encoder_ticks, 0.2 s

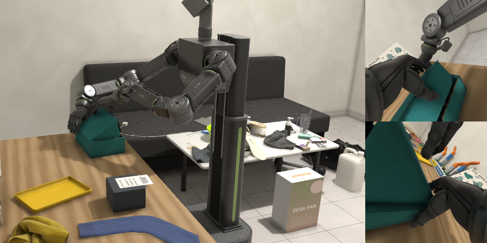R joints 51 26 -52 64 85 -47 -45, 639 -87 835, 14 22 -97, 52 82 26, 81, tips 13 -11 103, 19 88 105, 3 90 105, -11 90 102, -23 88 86. L joints 56 25 -71 104 30 -54 48, 535 -60 914, 16 -27 -95, -80 52 -29, 65, tips 12 -1 105, 18 -79 106, 3 -79 105, -10 -79 102, -23 -80 90. Torso joints 712. Base. Camera 1012 1789 1499, -41 -86 -31, -91 42 3
2624,2339,1457,2777,3016,1518,1536,81,13,-11,103,19,88,105,3,90,105,-11,90,102,-23,88,86,2685,2330,1241,3231,2388,1434,2592,65,12,-1,105,18,-79,106,3,-79,105,-10,-79,102,-23,-80,90,712,0,0,2048

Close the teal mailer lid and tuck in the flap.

2623,2339,1456,2778,3017,1516,1530,81,13,-11,104,20,85,105,3,90,105,-11,90,102,-23,87,86,2685,2330,1241,3229,2386,1437,2592,50,11,-7,106,18,-78,106,4,-79,105,-10,-80,102,-23,-80,90,712,0,0,2048
